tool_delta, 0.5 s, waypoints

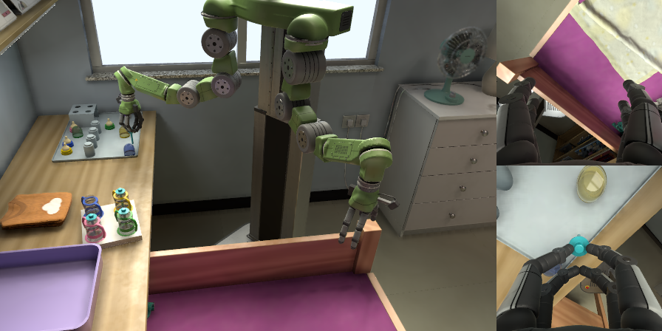R -510 886 1666, 0 100 1, 63 -1 78, 17, tips 19 -15 147, 18 18 147, -18 6 143, -18 -6 143. L 346 783 893, 0 100 0, -58 0 -81, 126, tips 18 74 147, 18 -74 147, -18 -74 147, -18 74 147. Base. Camera 977, 2 54 84, 100 -3 0

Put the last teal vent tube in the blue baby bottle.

R497492439500500500485t500510496i500485494m500496498r500504498 L500500500 B500500500
